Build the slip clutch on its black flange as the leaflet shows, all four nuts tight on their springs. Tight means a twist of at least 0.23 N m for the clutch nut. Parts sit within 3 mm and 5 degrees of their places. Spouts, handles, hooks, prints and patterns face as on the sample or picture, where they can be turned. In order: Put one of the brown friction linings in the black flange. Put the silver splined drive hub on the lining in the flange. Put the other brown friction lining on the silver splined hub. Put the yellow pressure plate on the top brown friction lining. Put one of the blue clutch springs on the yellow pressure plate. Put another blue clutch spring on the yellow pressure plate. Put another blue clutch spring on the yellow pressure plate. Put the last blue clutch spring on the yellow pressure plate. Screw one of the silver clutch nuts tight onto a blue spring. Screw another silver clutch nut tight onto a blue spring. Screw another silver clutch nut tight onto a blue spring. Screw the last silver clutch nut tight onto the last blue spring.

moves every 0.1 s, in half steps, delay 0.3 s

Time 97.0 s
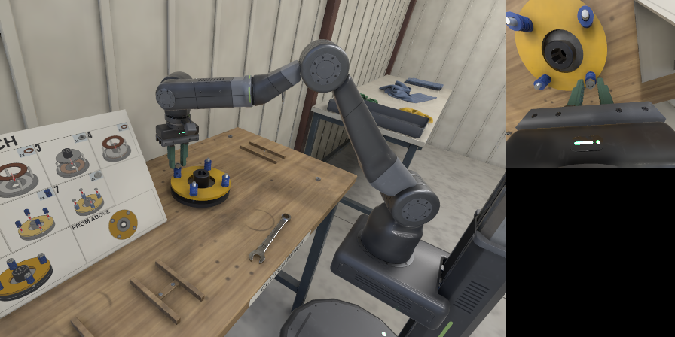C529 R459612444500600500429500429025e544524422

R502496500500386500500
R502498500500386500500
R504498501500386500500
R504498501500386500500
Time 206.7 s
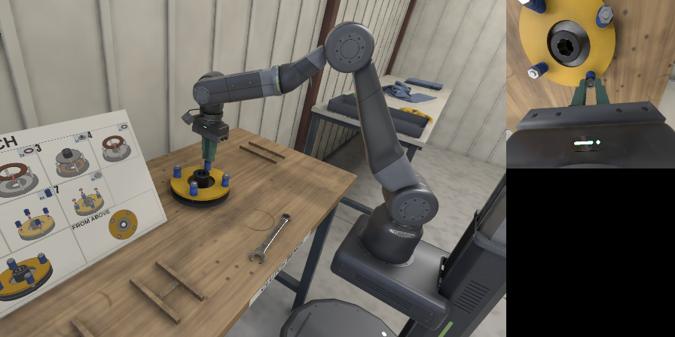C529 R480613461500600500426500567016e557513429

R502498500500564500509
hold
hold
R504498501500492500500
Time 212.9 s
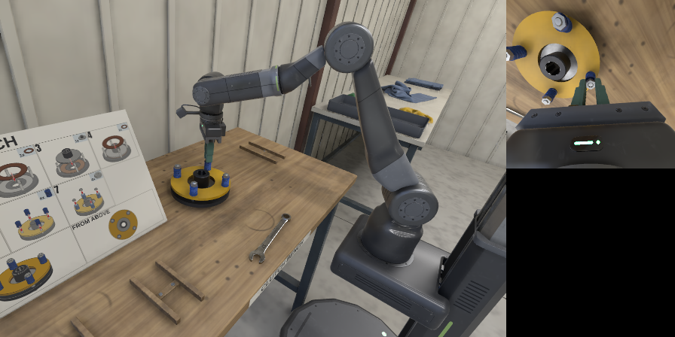C529 R480613461500600500469500595016e557513429

R502498500500500500500
hold
R502500500500492500500
R502498500500452500500
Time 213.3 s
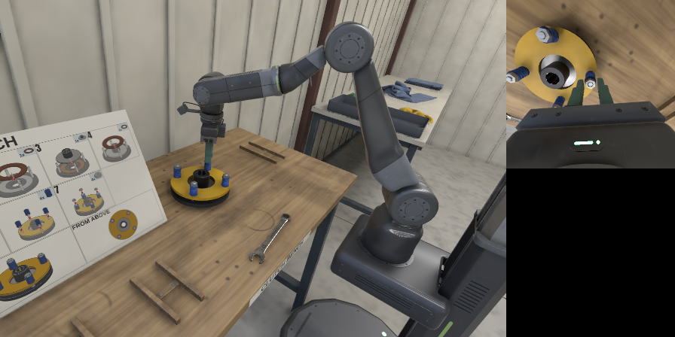C529 R480613461500600500497500600025e557513429

R502498500500408500500
R502498500500388500500
R502498498500386500500
R502498498500386500500
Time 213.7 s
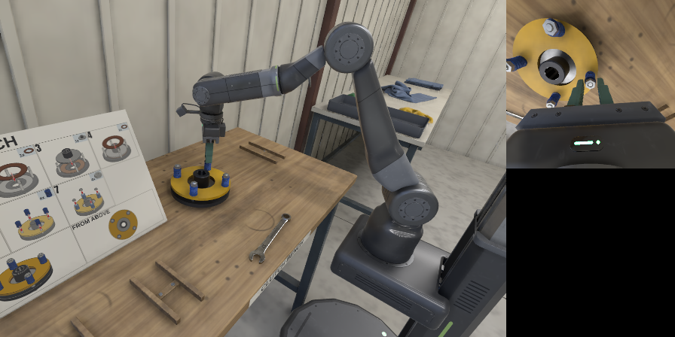C529 R480613461500600500473500596025e556513429

R504498501500386502500
R504498501500386502500
R502498500500386500500
R502498500500386500500
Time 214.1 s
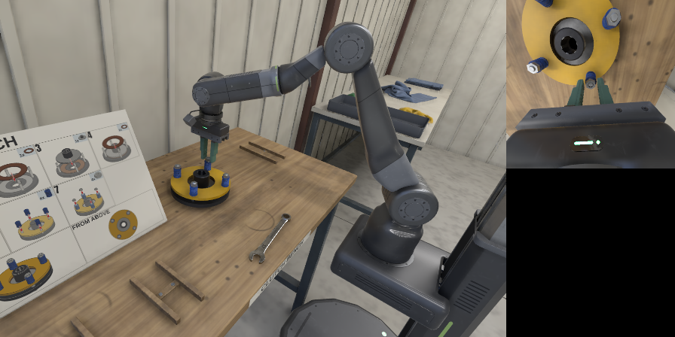C529 R480613460500600500414500551025e556513429

R502500500500384500500
R502498500500384500500
R502498500500386500500
R502498500500386500500
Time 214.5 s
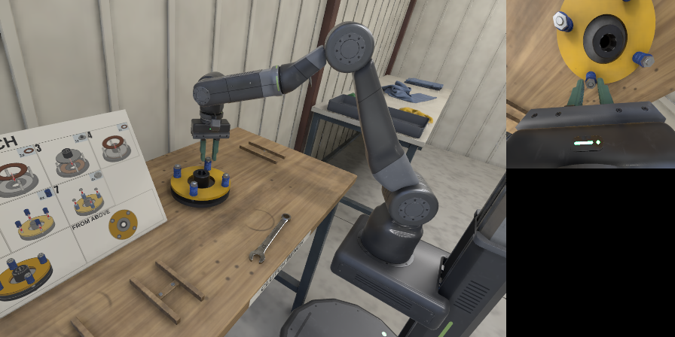C529 R480613461500600500410500457025e557513429

R502498500500386500500
R502498500500386500500
R504498501500386500500
R504498501500386500500
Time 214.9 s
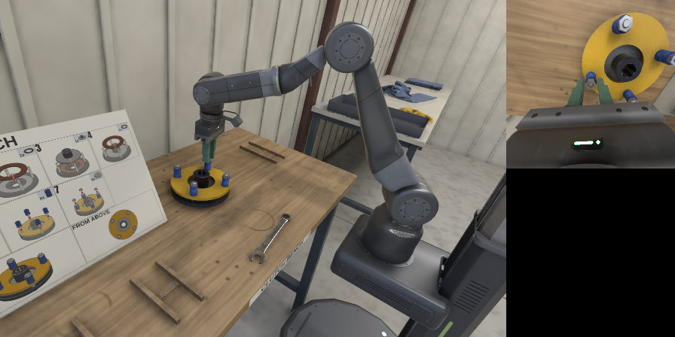C529 R480613461500600500475500403025e557513429

R502498500500386500500
R502500500500386500500
R502500498500386500500
R502498498500386500500
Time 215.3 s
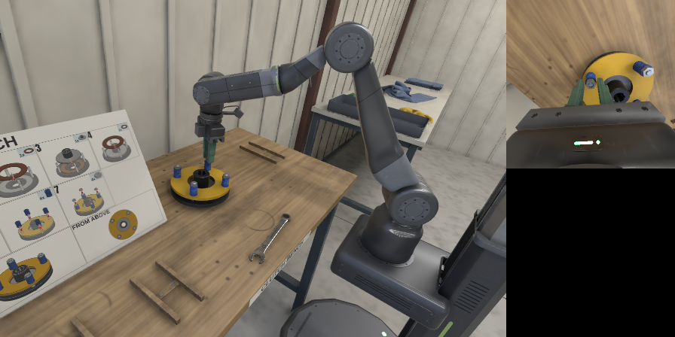C529 R480613461500600500558500419025e557513429

R502498500500384502500
R502498500500384502500
R504498501500394500475
R502498500500434500500
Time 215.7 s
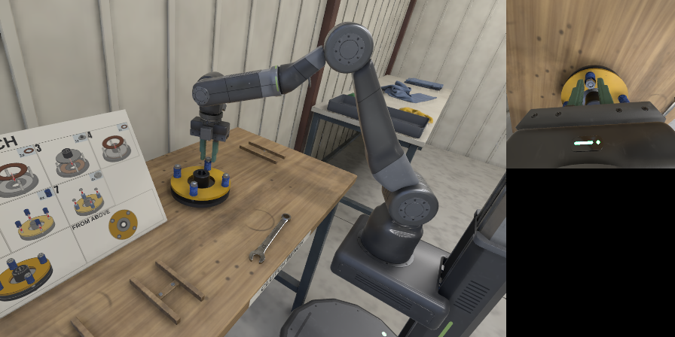C529 R480613461500600500600500492025e556513429

R502498500
hold
R504498501500500500500
hold
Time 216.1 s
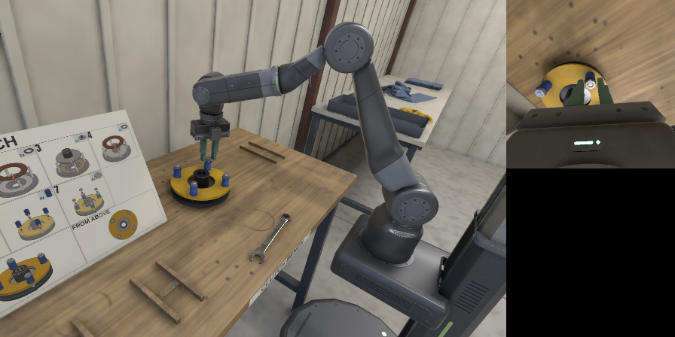C529 R480613461500600500585500552023e556513429

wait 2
R502498500500548500500
R502498500500598500500
R502498500500614500500
R502498500500614500500
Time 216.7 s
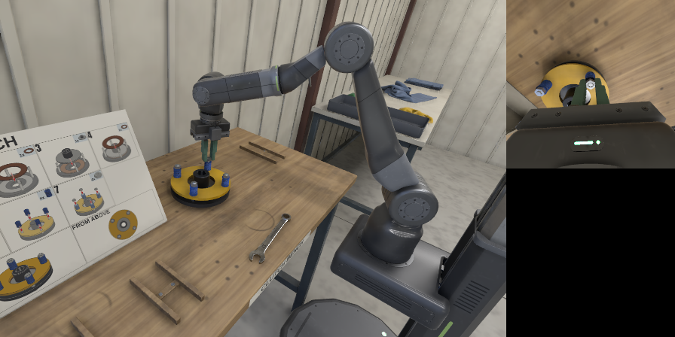C529 R480613461500600500588500548016e557513429

R502498500500614500500
R502498500500614500500
R502498500500614500500
R502498500500614500500
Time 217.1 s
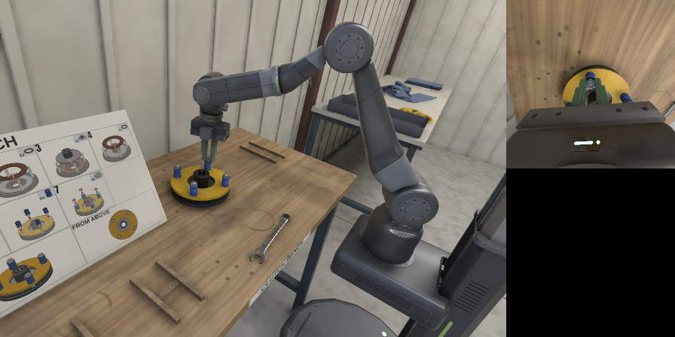C529 R480613461500600500597500475016e557513429

R502498500500614500500
R502498500500614500500
R502498500500614500500
R502498500500616500500
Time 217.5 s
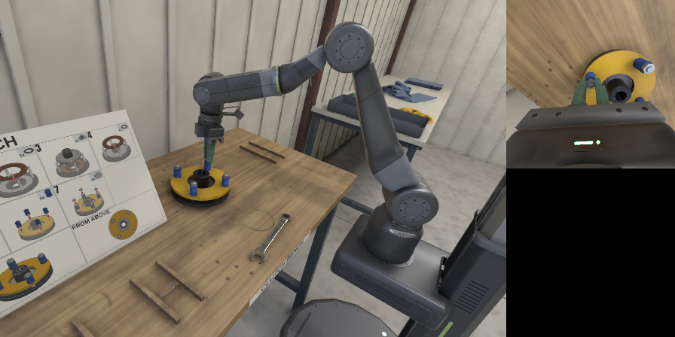C529 R480613461500600500544500410016e557513429

R502498500500616500500
R502498500500614500500
R502498500500614500500
R502498500500614500500
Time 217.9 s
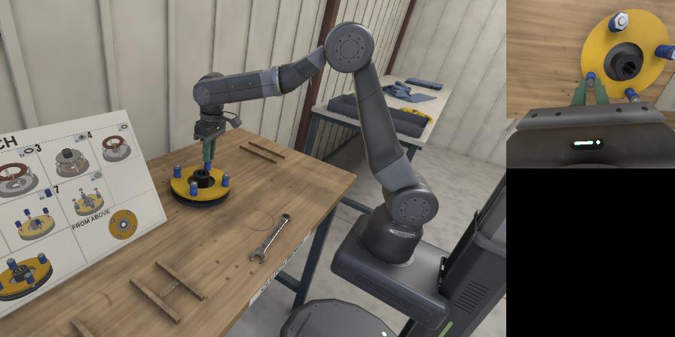C529 R480613461500600500449500414016e557513429

R502498500500614500500
R502498500500614500500
R502498500500614500500
R504498501500616500500
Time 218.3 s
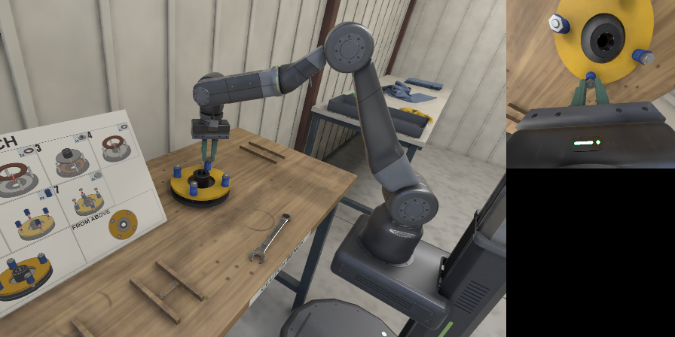C529 R480613460500600500401500483016e557513429

R504498501500616500500
R504498501500614500500
R504498501500614500500
R504498501500606500510
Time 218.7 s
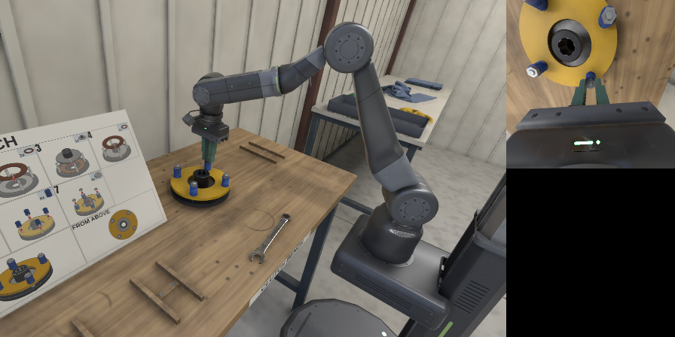C529 R480613461500600500424500565016e557513429

R504498501500566500509
R504498501500524500500
hold
hold
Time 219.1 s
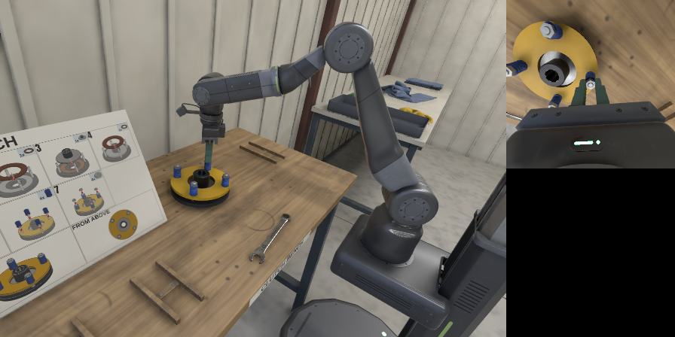C529 R480613461500600500493500600016e556513429

R502498500
R502498500500490500500
R502498500500450500500
R502498500500408500500
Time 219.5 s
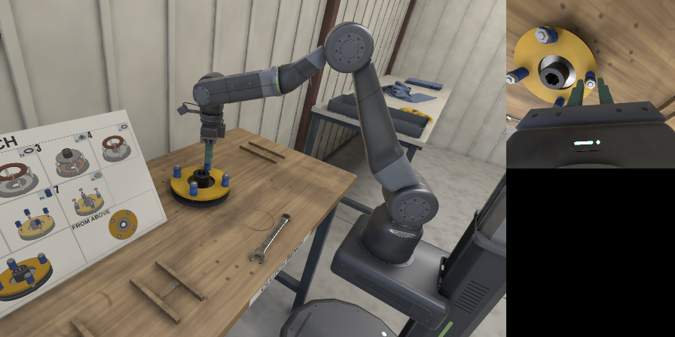C529 R480613461500600500498500600025e557513429

R502498500500390500500
R502500498500386500500
R502500498500386500500
R502498500500386500500
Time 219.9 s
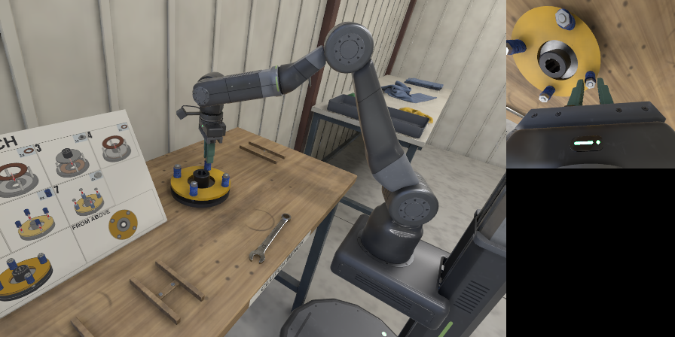C529 R480613461500600500453500588025e556513429

R502498500498386500500
R502498500498386500500
R502498500500386500500
R504498501500384500500
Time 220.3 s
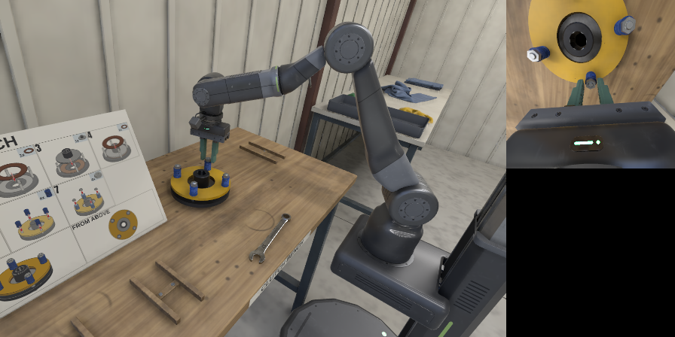C529 R480613461500600500402500521025e556513429

R504498501500384500500
R502498500500386500500
R502498500500386500500
R502498500500386500500
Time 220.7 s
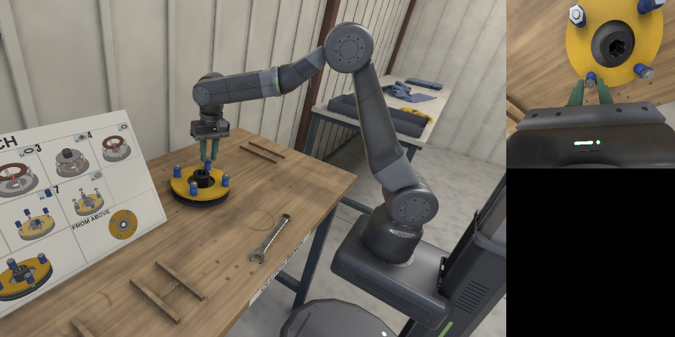C529 R480613461500600500415500447025e556513429

R502498500500386500500
R502498500500386500500
R502498500500386500500
R502498500500386500500
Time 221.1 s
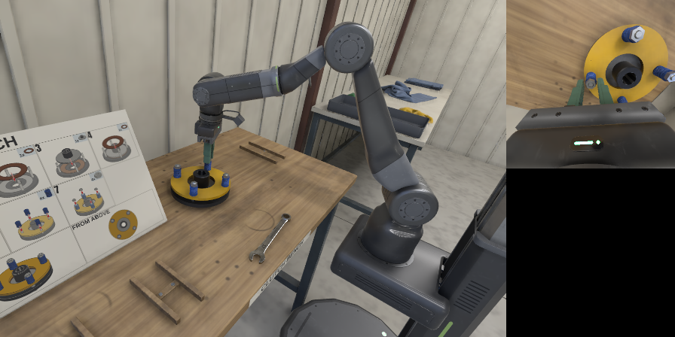C529 R480613461500600500486500401025e557513429

R502500500500386500500
R502500498500386500500
R504498499500386500500
R504498501500384500500
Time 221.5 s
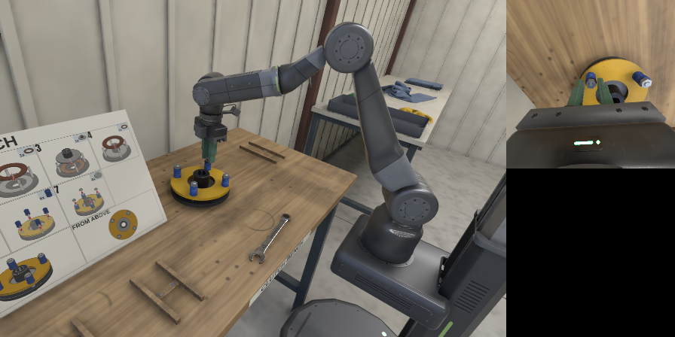C529 R480613461500600500574500433025e556513429

R502498500500384500500
R502498500500394500475
R502498500500434500500
hold
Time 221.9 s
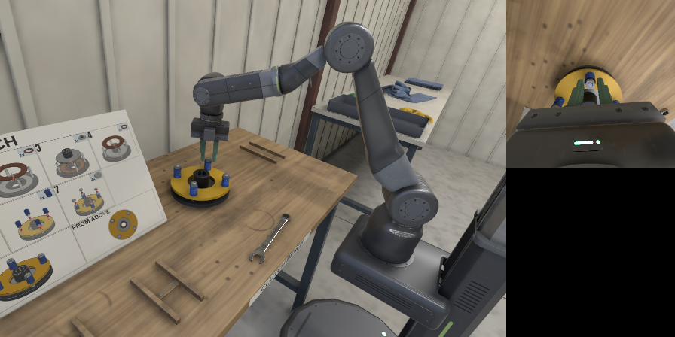C529 R480613461500600500599500515025e557513429

hold
hold
hold
hold
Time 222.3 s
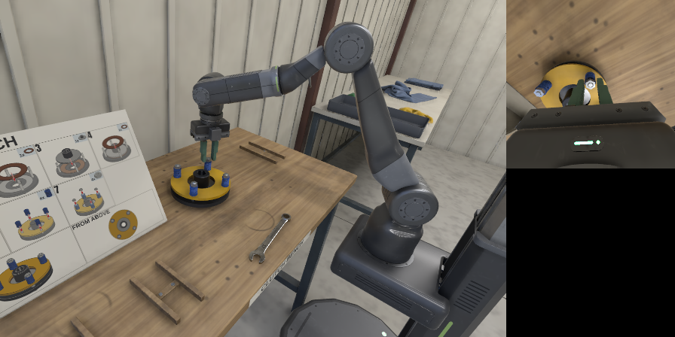C529 R480613461500600500585500552016e556513429

hold
R504498501500548500500
R504498501500596500500
R502498500500612500500
R502498500500614500500
R502498500500614500500
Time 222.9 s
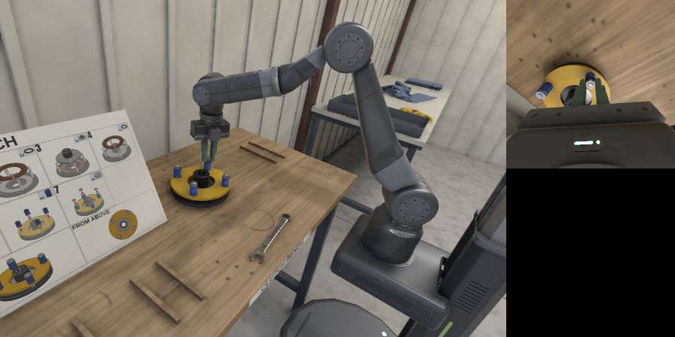C529 R480613461500600500592500539016e556513429

R502498500500614500500
R502498500500614500500
R502498500500614500500
R502498500500616500500
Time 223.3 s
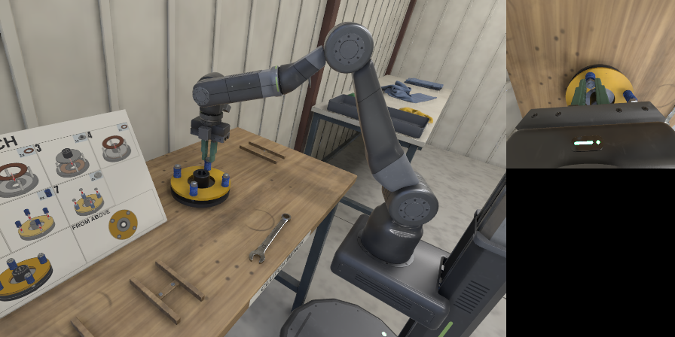C529 R480613461500600500589500455016e556513429

R502498500500616500500
R502498500500614500500
R502498500500614500500
R502498500500614500500
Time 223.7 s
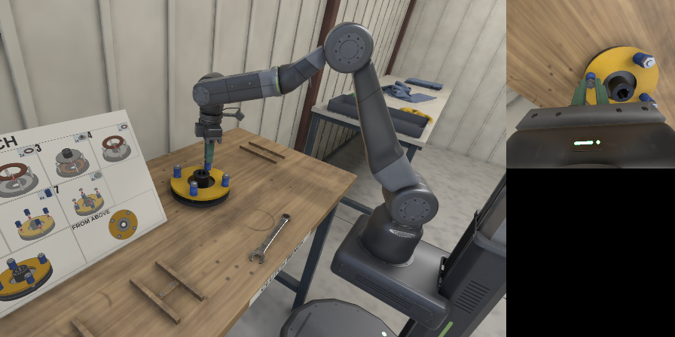C529 R480613461500600500534500406016e556513429

R502498500500614500500
R502498500500614500500
R502498500500614500500
R502498500500616500500
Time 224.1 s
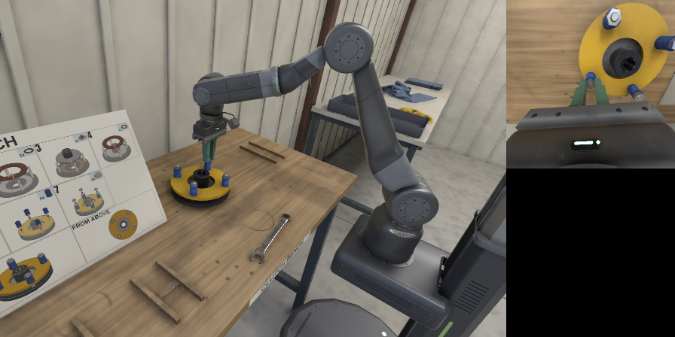C529 R480613461500600500440500420016e556513429

R502498500500616500500
R502498500500614500500
R504498501500614500500
R504498501500614500500
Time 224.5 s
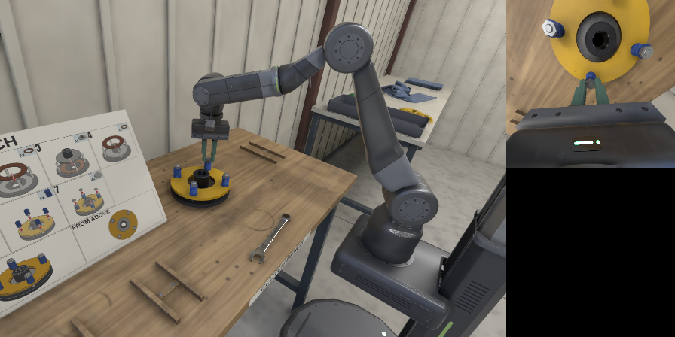C529 R480613461500600500400500494016e556513429

R504498501500614500500
R504498501500614500500
R504498501500606500510
R504498501500566500509
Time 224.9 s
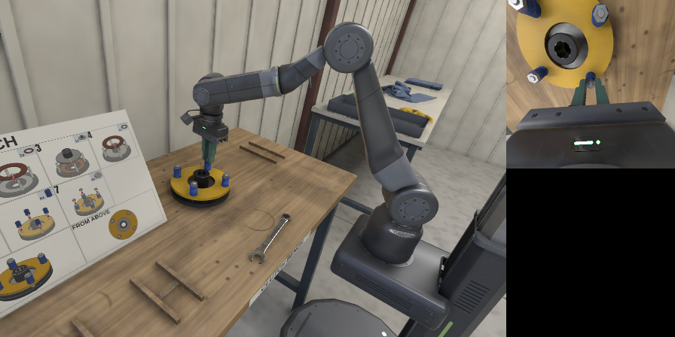C529 R480613461500600500431500573016e557513429

R504498501500524500500
hold
hold
hold
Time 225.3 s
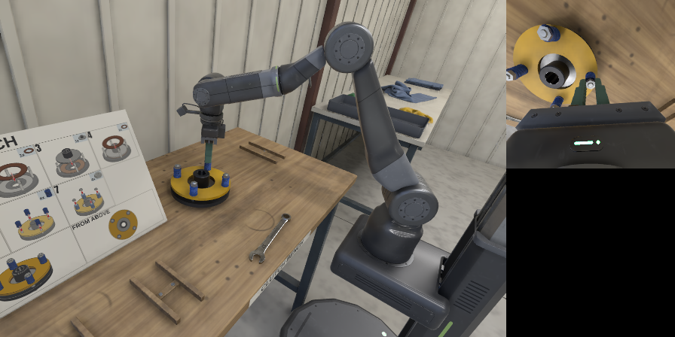C529 R480613461500600500496500600016e557513429

R502498500500492500500
R502498500500452500500
R502498500500412500500
R502500500500394500500
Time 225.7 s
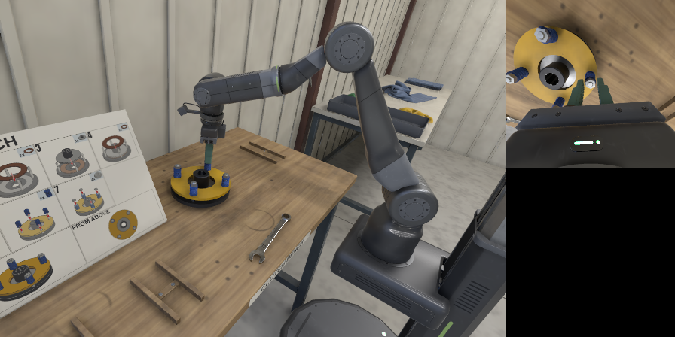C529 R480613461500600500498500600025e557513429

R502500500500390500500
R502498498500390500500
R502498498500390500500
R502498500500390500500
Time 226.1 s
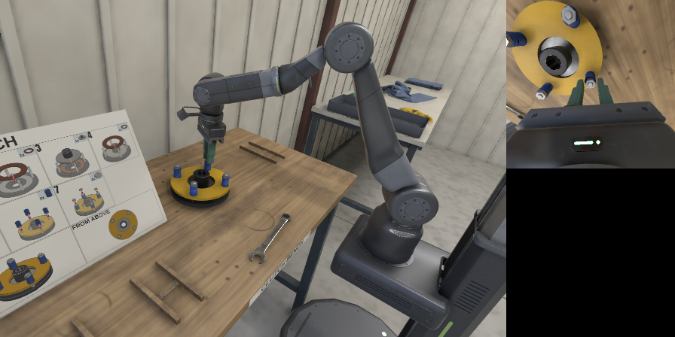C529 R480613461500600500445500584025e556513429

R502498500500390500500
R502498500500390500500
R502498500500390500500
R502498500500392500500
